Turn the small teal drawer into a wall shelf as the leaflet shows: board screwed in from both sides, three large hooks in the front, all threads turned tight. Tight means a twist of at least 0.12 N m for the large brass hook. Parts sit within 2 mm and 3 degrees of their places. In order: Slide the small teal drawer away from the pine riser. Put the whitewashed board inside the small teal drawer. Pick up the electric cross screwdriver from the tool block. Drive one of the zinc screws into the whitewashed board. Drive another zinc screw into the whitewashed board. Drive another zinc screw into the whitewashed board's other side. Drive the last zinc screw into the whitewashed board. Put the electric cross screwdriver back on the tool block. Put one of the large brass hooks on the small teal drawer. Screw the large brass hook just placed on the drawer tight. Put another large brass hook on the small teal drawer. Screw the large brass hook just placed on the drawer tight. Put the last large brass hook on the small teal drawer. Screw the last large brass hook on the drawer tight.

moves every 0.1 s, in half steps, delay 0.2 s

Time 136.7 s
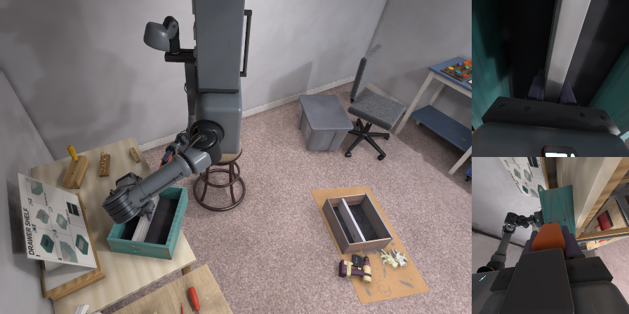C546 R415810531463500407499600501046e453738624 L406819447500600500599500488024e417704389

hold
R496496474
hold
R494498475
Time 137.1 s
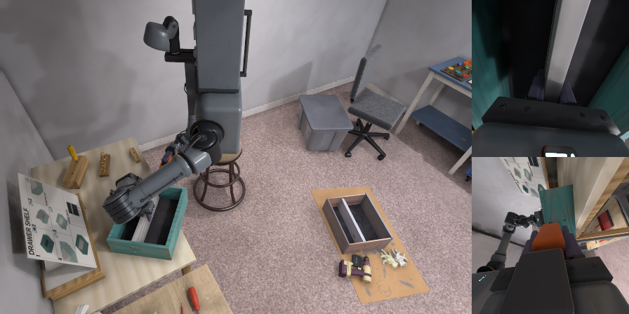C546 R415810530463500407499600500046e453739623 L406819447500600500599500488024e417704389

R494498475
hold
R494496475
hold
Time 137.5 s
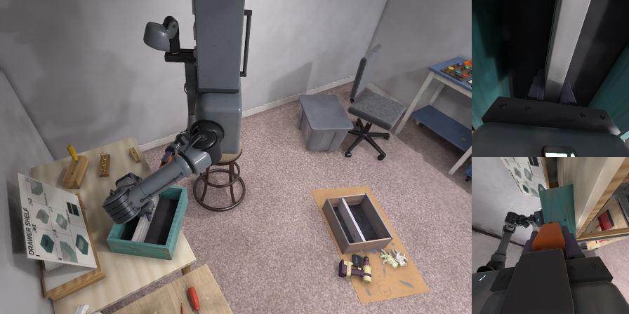C546 R415810530463499407498600500046e453739623 L406819447500600500599500488024e417704389

hold
hold
R495498477
R495498477
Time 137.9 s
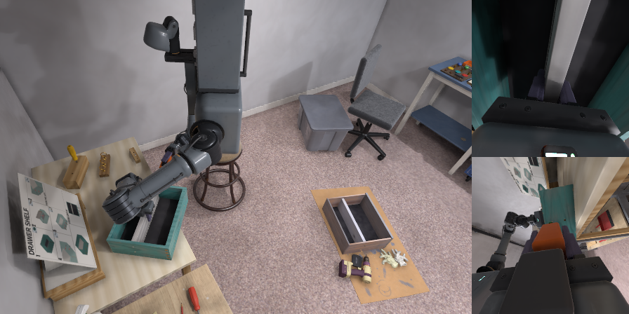C546 R415810529463500407498600500046e453739623 L406819447500600500599500488024e417704389

hold
R495496477
hold
hold
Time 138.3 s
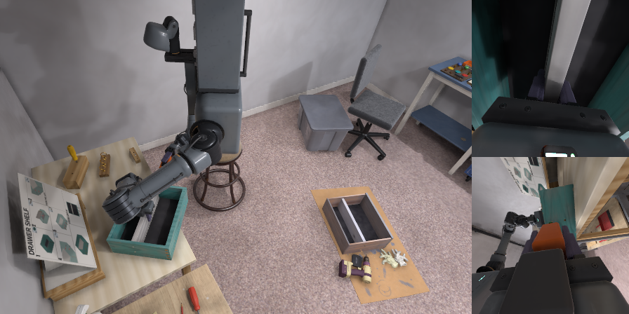C546 R415810529463499407498600500046e453739623 L406819447500600500599500488024e417704389

R495498479
R495498479
R495498479
hold
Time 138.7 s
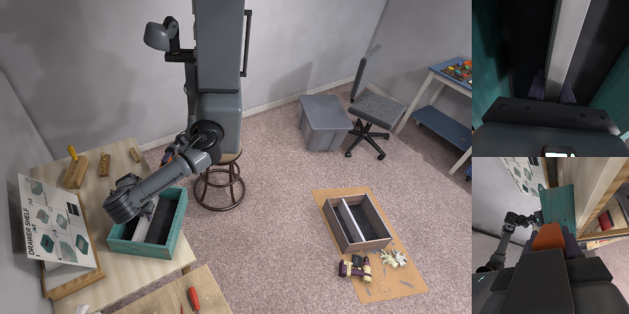C546 R415810529463500407498600500046e453739623 L406819447500600500599500488024e417704389

R495498479
hold
R495496479
hold
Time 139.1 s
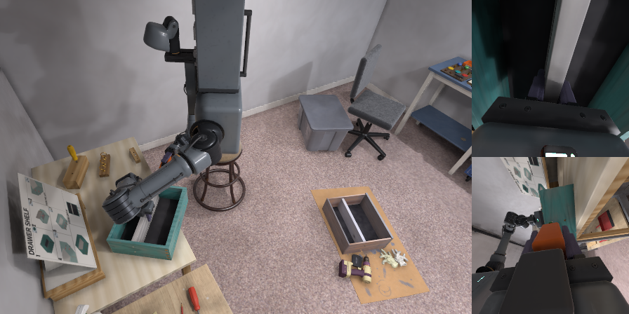C546 R415810528463499407498600500046e453740623 L406819447500600500599500488024e417704389

R495498479
R495498479
hold
hold
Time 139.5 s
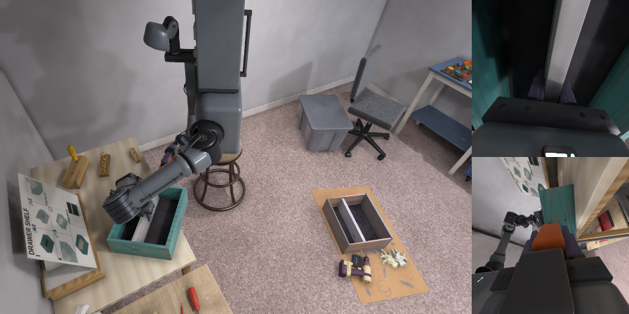C546 R415810528463499407498600500046e452739623 L406819447500600500599500488024e417704389

R495498479
hold
R495498479
hold
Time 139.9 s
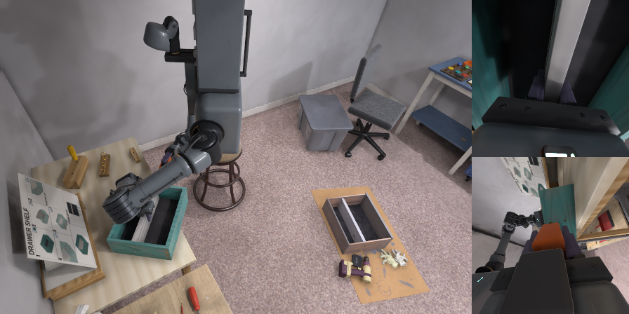C546 R415810528463499407498600500046e452740622 L406818447500600500599500488024e417704389

R495496479
hold
R495498479
R495498479
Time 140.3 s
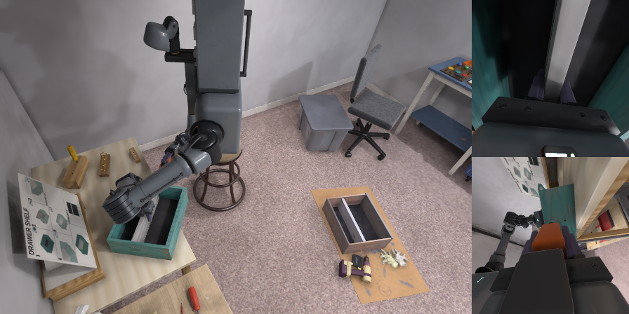C546 R415810528463500407498600500046e452739623 L406818447500600500599500488024e417704389

hold
hold
hold
hold
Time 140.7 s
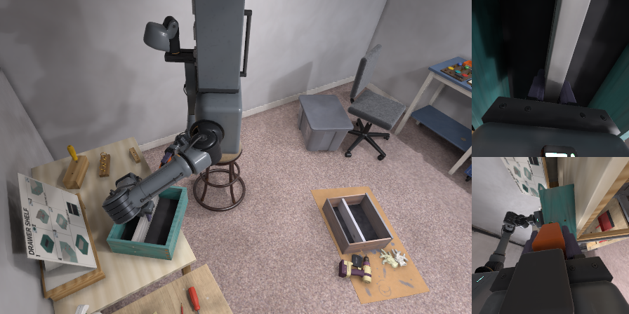C546 R415810528464499407497600500046e452740622 L406818447500600500599500488024e417704389

R495498479
hold
R495498477
hold
hold
hold
R494498475
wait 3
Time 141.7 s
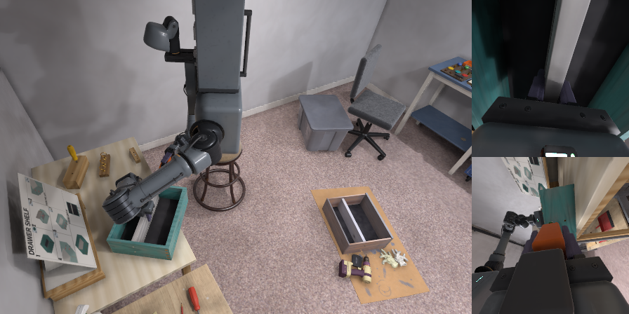C546 R415810528464499407497600500046e452740622 L406818447500600500599500488024e417704389

R494496473
hold
hold
hold
R496498472
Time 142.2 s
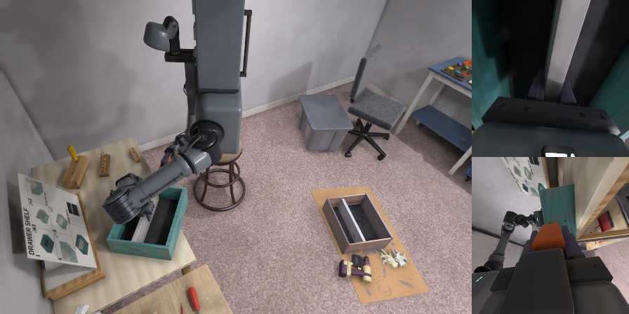C546 R415810527464499407497600501046e452740622 L406818446500600500599500488024e417704388

hold
hold
hold
hold
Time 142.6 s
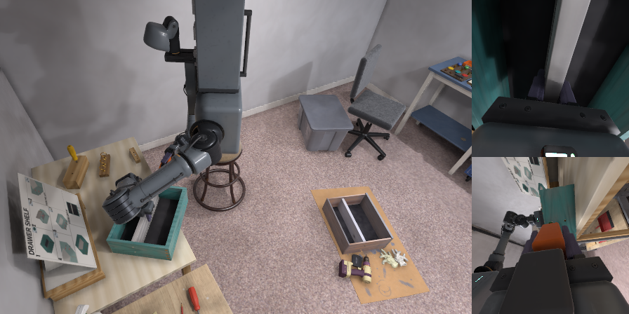C546 R415810527463499407497600500046e452740622 L406818446500600500599500488024e417704388

R495498477
R496498480
R496496493
R499496504
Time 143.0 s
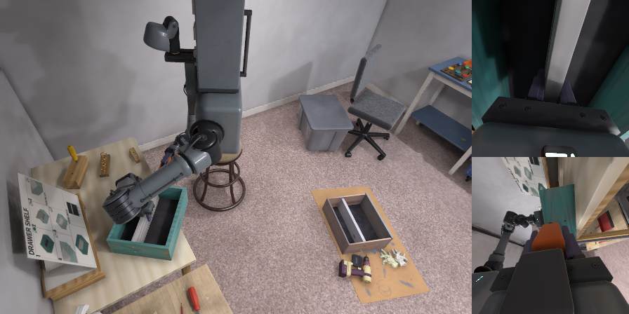C546 R415810527463499407497600500046e452740622 L406818446500600500599500488024e417704388

R501498524
R505496542
R510490563e515480523
R516484574
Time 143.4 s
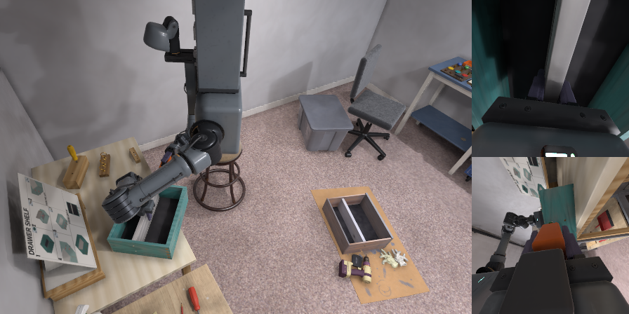C546 R415810530463500407499600501046e453738624 L406818448500600500599500488024e416704390

R519476576
R521470569
R520474551
R514482534
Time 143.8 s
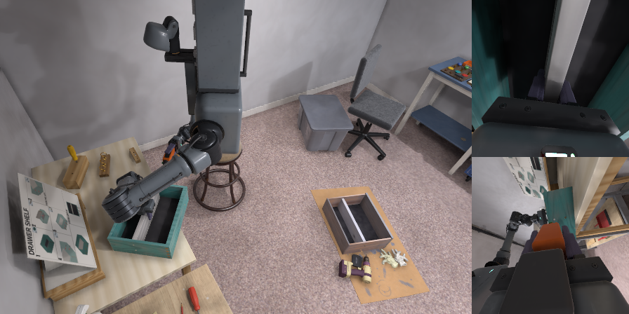C546 R418807545463500407500600501046e458732631 L407818449500600500599500488024e416704390

R505490515
R501496504
hold
hold
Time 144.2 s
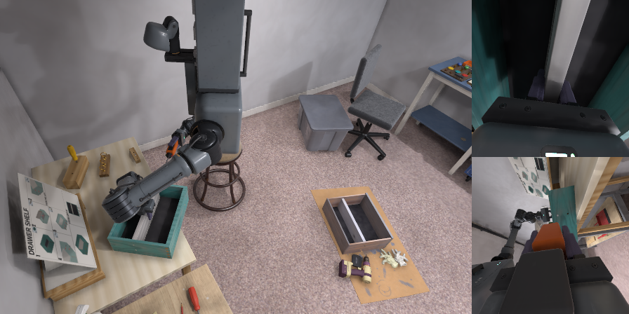C546 R422803554463500407500600501046e461726635 L407818449500600501599500487024e416704390

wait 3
R489488507509500502500
R475476518519502504500
R458460532537504508500
R449448536551502509500
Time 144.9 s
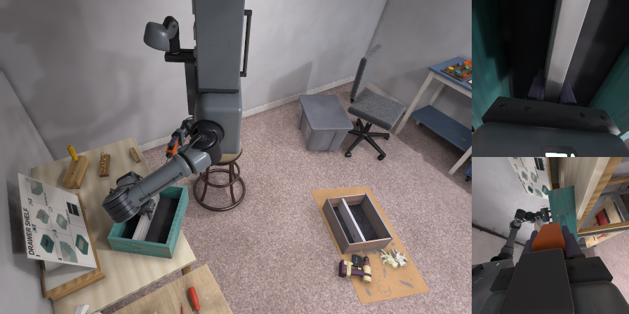C546 R421802554463503407499600503046e461724636 L407818449500600501599500487024e416704390

R436438535559500509500
R431436530562498511500
R427440520564492510500
R425446513565490506500
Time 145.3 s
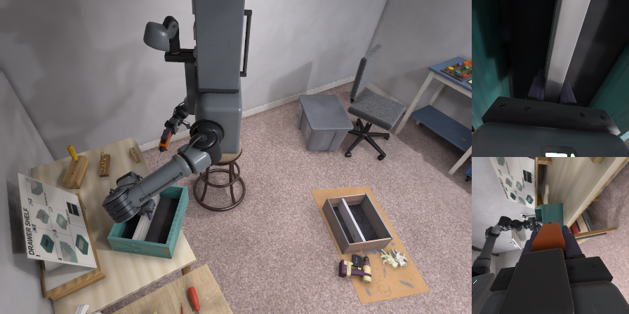C546 R410792561460533415493592539046e467700646 L407818449500600501599500487024e417704390

R419454506564488504500
R416462500564484502500
R410470493563482498500e375502470
R406480490563482496500e344490451
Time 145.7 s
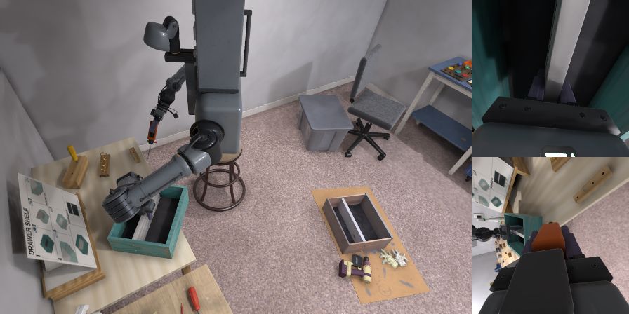C546 R391779565463573442483556581046e465692646 L407818449500600501599500487024e416704390

R409492487558480495500e336484428
R416504484552482493500e347486409
R437516485539488491500e383492415
R459528489525492494500e424500435
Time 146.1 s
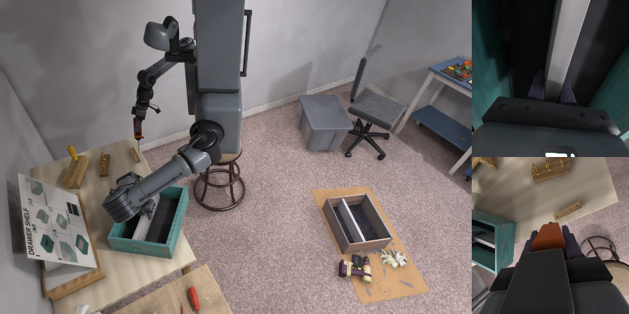C546 R374776563471592472471519594046e439690637 L407818449500600501599500487024e416704390

R480530494512496497500
R493524497504498499500
R498512498
hold
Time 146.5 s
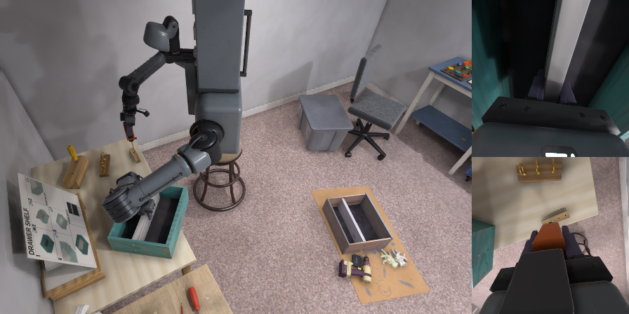C546 R364781561476597491465500594046e421690624 L407818449500600501599500487024e416704390

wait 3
R500498500
hold
hold
R500500500
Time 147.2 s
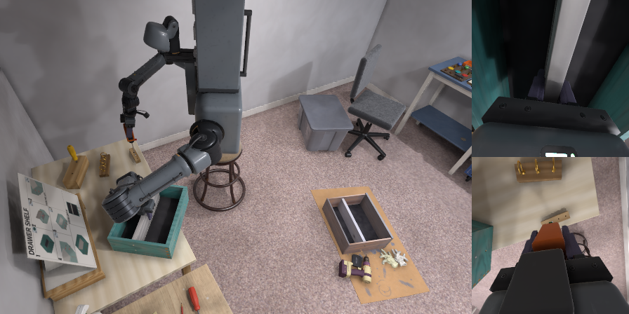C546 R364783561476597491465500594046e421691623 L407818449500600501599500487024e416704390

R500502500
R500504500
R502506500
R502510500
R500510500
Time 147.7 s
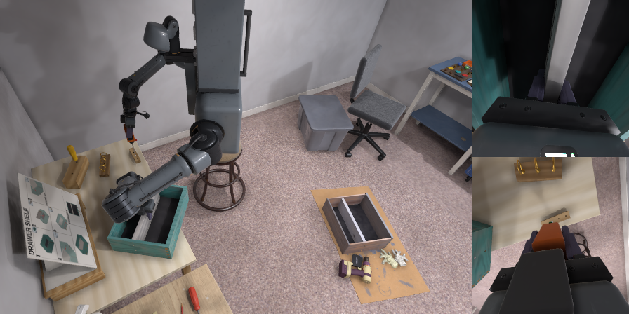C546 R364784561476597491465500594046e421691623 L407818449500600501599500487024e416704390

R498510500
R498508500
R502508500
R502510500
